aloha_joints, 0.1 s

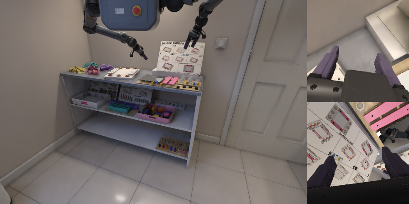R joints 11 109 -27 133 -41 7 74, 371 -363 1124, 30 31 -90, -82 57 -7, 94. L joints 62 43 -95 111 -17 -44 68, 528 67 1000, 65 -35 -67, -67 -69 -28, 76. Torso joints 712. Base. Camera -967 -316 1239, 88 17 -44, 19 -98 1
[1.075, 0.758, -1.659, 1.936, -0.290, -0.772, 1.181, 0.81, 0.190, 1.896, -0.468, 2.316, -0.715, 0.121, 1.287, 1.00, 0.712, 0.000, 0.000, 0.000]

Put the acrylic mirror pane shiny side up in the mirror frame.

[1.094, 0.774, -1.658, 1.944, -0.402, -0.662, 1.157, 0.81, 0.183, 1.862, -0.491, 2.321, -0.668, 0.152, 1.143, 1.00, 0.712, 0.000, 0.000, 0.000]
